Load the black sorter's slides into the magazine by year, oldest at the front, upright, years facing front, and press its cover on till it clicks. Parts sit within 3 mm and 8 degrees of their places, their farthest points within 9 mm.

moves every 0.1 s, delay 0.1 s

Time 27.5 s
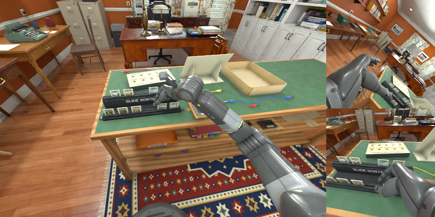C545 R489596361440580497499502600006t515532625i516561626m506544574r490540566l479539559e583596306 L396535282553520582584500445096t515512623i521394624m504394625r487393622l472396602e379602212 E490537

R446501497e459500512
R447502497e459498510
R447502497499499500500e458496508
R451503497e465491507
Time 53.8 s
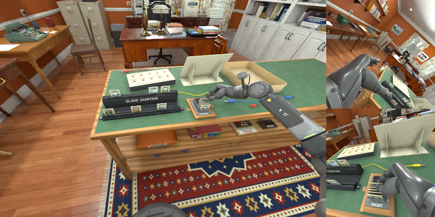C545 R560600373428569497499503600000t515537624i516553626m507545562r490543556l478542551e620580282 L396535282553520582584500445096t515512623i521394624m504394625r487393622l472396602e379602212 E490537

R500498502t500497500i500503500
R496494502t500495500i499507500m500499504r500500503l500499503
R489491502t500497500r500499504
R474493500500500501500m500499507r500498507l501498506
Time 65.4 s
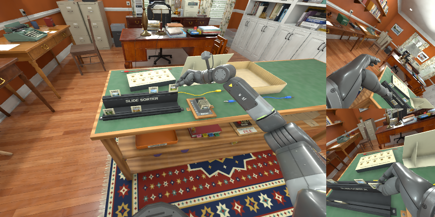C545 R522585382422562495497505600000t515537625i517550625m507544566r490540558l479539553e601583302 L396535282554520582584500445096t515512623i521394624m504394625r487393622l472396602e379602212 E490537

R552507498
R553507498i501496498m500501498r499501499l500501499
R552508498
R548509498
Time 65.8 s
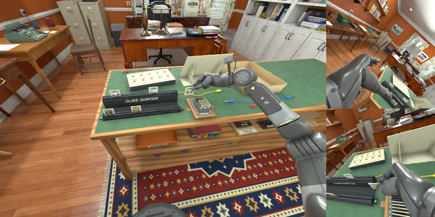C545 R543587380422562495497505600000t515537625i517550625m507545563r490541557l479540552e612581293 L396535282554520582584500445096t515512623i521394624m504394625r487393622l472396602e379602212 E490537

R536513500i500496498r500502499l500501499
R522516501
R509516502
R504513503
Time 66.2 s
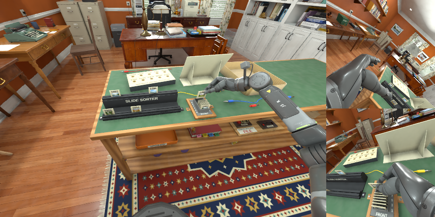C545 R558592378422562494497505600000t515537625i517550625m507545562r490543556l478542551e616581288 L396535282554520582584500445096t515512623i521394624m504394625r487393622l472396602e379602212 E490537

R501508503
hold
hold
R501502503
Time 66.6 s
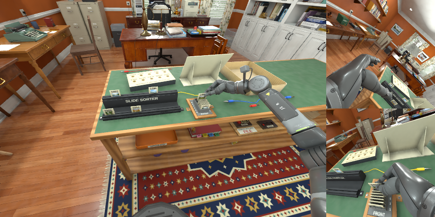C545 R559595378422562494497505600000t515537625i517550625m507545562r490543556l478542551e616582287 L396535282553520582584500445096t515512623i521394624m504394625r487393622l472396602e379602212 E490537

hold
R502504502498499501500
R503505501496498501500t502511496
R503506502496499501500
R502507502
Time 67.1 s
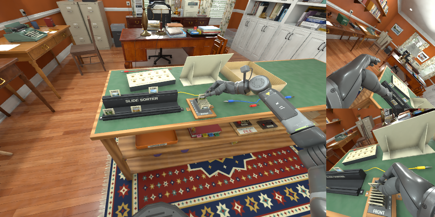C545 R559596378421561491495508600000t515537625i517550625m507545562r490543556l478542551e616582287 L396535282553520582584500445096t515512623i521394624m504394625r487393622l472396602e379602212 E490537

R501508503
R501507503
R501507503
R501507503
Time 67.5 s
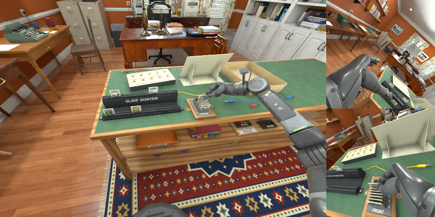C545 R559598378421561490495509599000t515537624i517550625m507545562r490543556l478542551e616583287 L396535282553520582584500445096t515512623i521394624m504394625r487393622l472396602e379602212 E490537

R500505503
hold
hold
hold
R502502503t501506498i500498499
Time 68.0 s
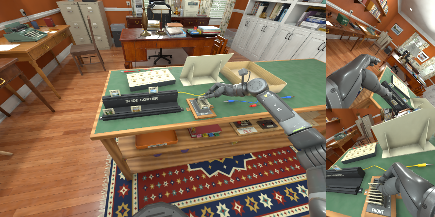C545 R559600378421561490495509599000t515537624i517550625m507545562r490543556l478542551e616583287 L396535282553520582584500445096t515512623i521394624m504394625r487393622l472396602e379602212 E490537

R502503503t500501500i500500501
Rt500499500i500501500
Rt500499500i500501500
R501500503t500498500i499501501
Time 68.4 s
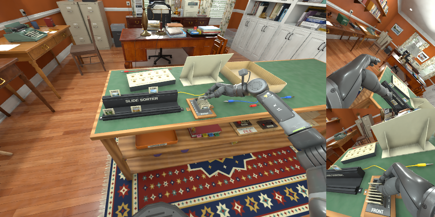C545 R559600378421561490495509599000t515536625i517552626m507545562r490543556l478542551e616583287 L396535282553520582584500445096t515512623i521394624m504394625r487393622l472396602e379602212 E490537

R499498502t500497500i499502501
R494493501t500493500i499509501m500499504r500499502l500499501
R486490500500500499500i499509500m500499506r500498506l501498505
R470493497t500498500i499507499r500499504l500499504
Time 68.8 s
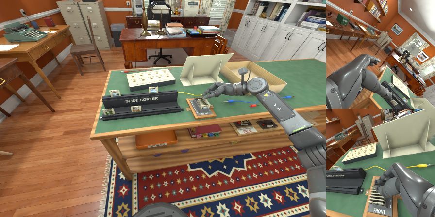C545 R557598377421561490495509599005t515531625i516557627m507544565r490542557l478541552e616583287 L396535282553520582584500445096t515512623i521394624m504394625r487393622l472396602e379602212 E490537

R454499494501500499500t501502500i500503499r500497504l501498504
R447502493501500499500t500503500m500500502r500498504l501498503
R445501492m500500502l501499503
R445502492500501499500i500499500m500500502e494505504
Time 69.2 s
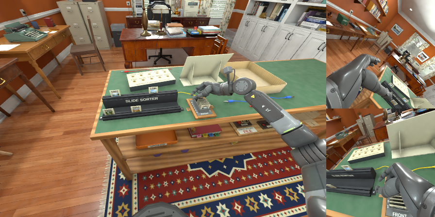C545 R539596374423563491495508600007t515532625i516562626m507544569r490539563l479538557e613583290 L396535282553520582584500445096t515512623i521394624m504394625r487393622l472396602e379602212 E490537

R446502492501501498500i500499500m499500502r500500502l500500501
R446501492m499500502l500500501
R445501492501500499500m500500502r500501501
R445502492500500499500m500500502r500501501l500501501
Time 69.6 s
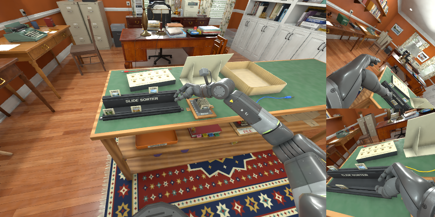C545 R516596369424564492496507600006t515532625i516561626m506544572r490539565l479538559e606587296 L396535282553520582584500445096t515512623i521394624m504394625r487393622l472396602e379602212 E490537

R446502493500500499500m500500502
R446502492501500499500
R446502492501500498500
R445501492
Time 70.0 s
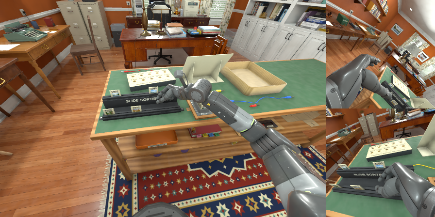C545 R493597365425566492496507600006t515532625i516561626m506544574r490540566l479539560e592591304 L396535282553520582584500445096t515512623i521394624m504394625r487393622l472396602e379602212 E490537

R445501492500501499500
R445502491500501499500
R445502491501500498500
R445502492e455503508
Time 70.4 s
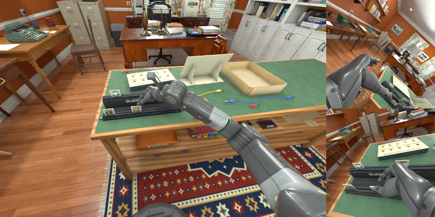C545 R470597360426567493496506600006t515532625i516561626m506544574r490540566l479539560e575594310 L396535282553520582584500445096t515512623i521394624m504394625r487393622l472396602e379602212 E490537

R445501492501500499500
R446502491e458492507
R448503492501500499500e464480511
R462510495500500498500e477481510
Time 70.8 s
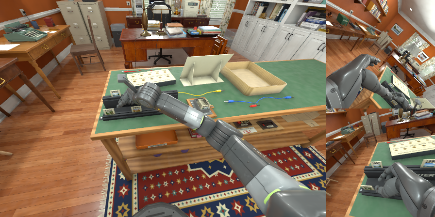C545 R447597356428569494496505600006t515532625i516561626m506544574r490540566l479539560e555593314 L396535282553520582584500445096t515512623i521394624m504394625r487393622l472396602e380602212 E490537

R477517497e489488506
R491518500e500494502
R497514501e505497501
R500509502e505499501
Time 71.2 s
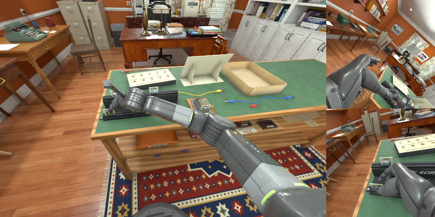C545 R438602354429570494497505600006t515532625i516561626m506544574r490540566l479539560e548587316 L396535282554520582584500445096t515512623i521394624m504394625r487393622l472396602e380602212 E490537

R500506502500500500500e504500501
hold
hold
Rt500504500i500497500
R500502502t500506500i500495500
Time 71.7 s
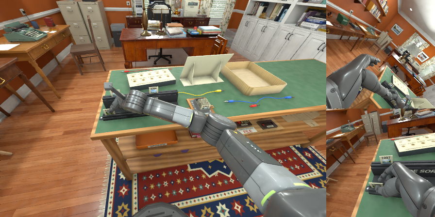C545 R438604354428570494497505600006t515532625i516561626m506544574r490540566l479539560e549587317 L396535282554520582584500445096t515512623i521394624m504394625r487393622l472396602e380602212 E490537

Rt500506500i500495500
Rt500506500i500494500
Rt500505500i501494500
R500502502t500503499i500496499
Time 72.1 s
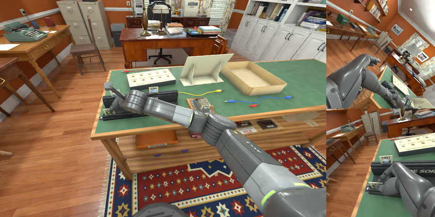C545 R438604354428570494497505600000t515539625i516556626m506544574r490540566l479539560e549587317 L396535282554520582584500445096t515512623i521394624m504394625r487393622l472396602e380602212 E490537

Rt500507497i501493497m500500499r500500498l500500499
Rt501510496i502491496m500500497r500500497l501500497
hold
R500499502m500500497r500500497l501501497
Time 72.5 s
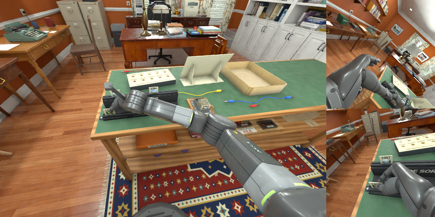C545 R438604354428570494497505600000t515540624i516554625m506544573r490540564l479539558e549587317 L396535282554520582584500445096t515512623i521394624m504394625r487393622l472396602e380602212 E490537

R500490502m500500497r500500497
R500479502m500500497r500500497l500500498
R503471502m500500497r500500497l500500498
R509469503
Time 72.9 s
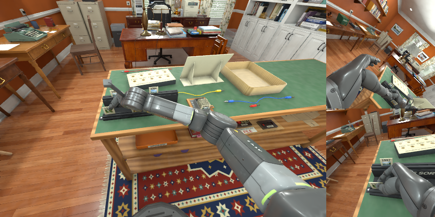C545 R439599355428570494497505600000t515541624i517554625m506544569r490540561l479540555e549585318 L396535282554520582584500445096t515512623i521394624m504394625r487393622l472396602e380602212 E490537

R526478508m500500497r500501497l500501498
R542490511
R553499514m500500497l500501498
R554501513m500501498r499501498
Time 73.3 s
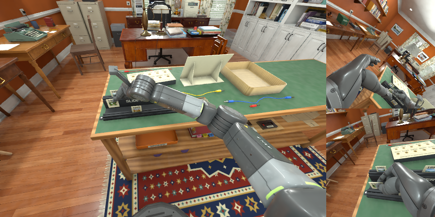C545 R449589357429570495497505600000t515541624i517554625m506544565r490541558l479541553e557580320 L396535282554520582584500445096t515512623i521394624m504394625r487393622l472396602e380602212 E490537

R555502513
R554502513
R554502514
R555502514
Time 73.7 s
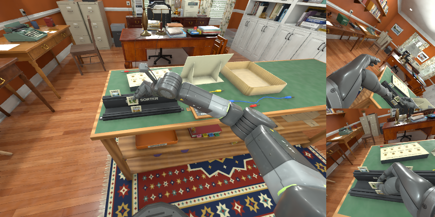C545 R471589361428570494497505600000t515541624i517554625m506545563r490542556l478541551e577580316 L396535282554520582584500445096t515512623i521394624m504394625r487393622l472396602e379602212 E490537

R555502514
R555501514
R554501513
R555502514
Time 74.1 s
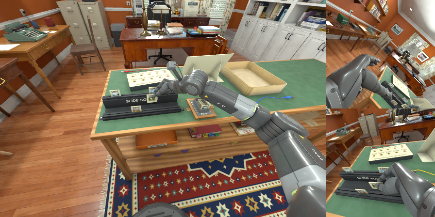C545 R494589366428570494497505600000t515541624i517554625m506545563r490542556l478541551e594577309 L396535282554520582584500445096t515512623i521394624m504394625r487393622l472396602e379602212 E490537

R556502514
R556502514
R555501514t502509497m500500499r500501500
R555501515
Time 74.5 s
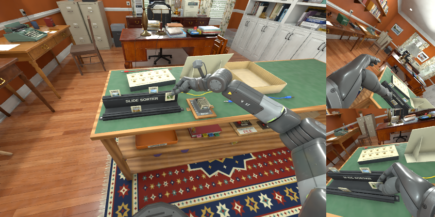C545 R517589371428570494496505600000t515541624i517554625m506545563r490542556l478541551e608574300 L396535282554520582584500445096t515512623i521394624m504394625r487393622l472396602e379602212 E490537

R555501515
R555502514
R556502514
R553502514
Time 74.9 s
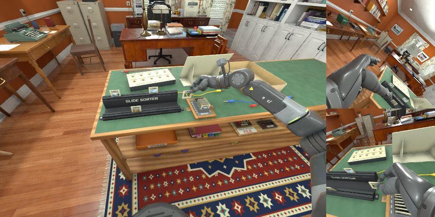C545 R540589376428570494496505600000t515541624i517554625m506545563r490542556l478541551e615572293 L396535282554520582584500445096t515512623i521394624m504394625r487393622l472396602e379602212 E490537

R541508511
R527513509
R513515506
R504513504
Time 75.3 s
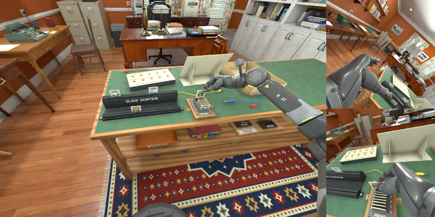C545 R557592380428570494496505600000t515541624i517554625m506545563r490542556l478541551e618572290 L396535282554520582584500445096t515512623i521394624m504394625r487393622l472396602e379602212 E490537

R501508502
R500504502
hold
hold
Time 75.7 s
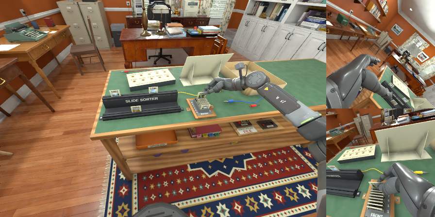C545 R558595380428570494496505600000t515541624i517554625m506545563r490542556l478541551e618573290 L396535282553520582584500445096t515512623i521394624m504394625r487393622l472396602e379602212 E490537

R501502502
R502503500501501500500
R502504499502501500500
R502503498503501500500
R502504499
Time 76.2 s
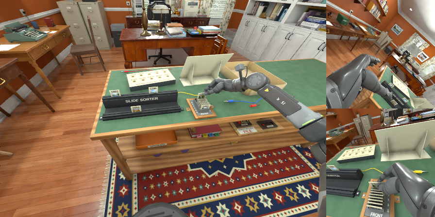C545 R558596379428570496497503600000t515541624i517554625m506545563r490542556l478541551e619573288 L396535282554520582584500445096t515512623i521394624m504394625r487393622l472396602e379602212 E490537

R501506501
R500507503
R500507503
R501507503
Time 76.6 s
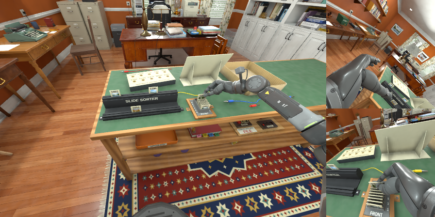C545 R558597379428570497498502600000t515541624i517554625m506545563r490542556l478541551e620573287 L396535282553520582584500445096t515512623i521394624m504394625r487393622l472396602e379602212 E490537

R501507502
R501506502
hold
R501502503
